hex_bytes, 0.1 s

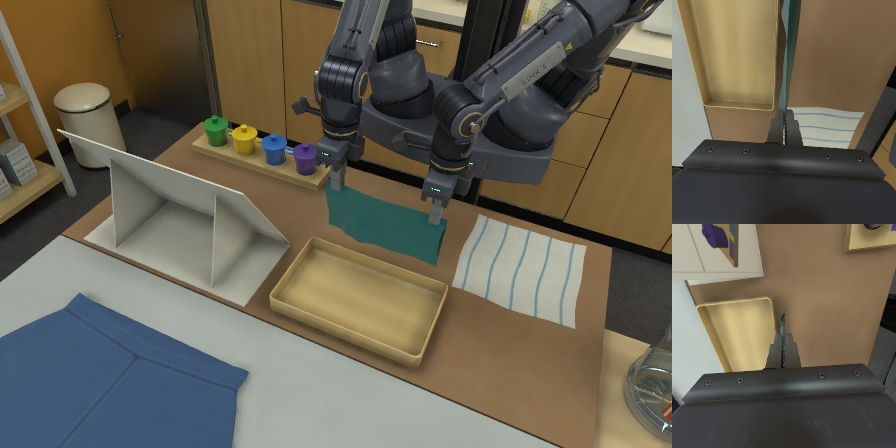R 23 636 790, 0 100 1, 44 -1 90, 2. L 206 638 701, 0 100 1, 43 -1 90, 2. Base. Camera 822, 2 69 73, 100 -3 0

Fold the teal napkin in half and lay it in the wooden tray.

7DD7817FF7FA8037F5FC97E878A7FC7F58037F8F37800800800
